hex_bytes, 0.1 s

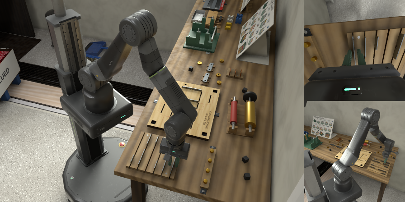R 90 1020 731, 0 100 0, -95 -1 30, 17. Base. Camera 1039, 0 68 73, 100 0 0

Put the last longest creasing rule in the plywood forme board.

800800800800800800FFB800800800
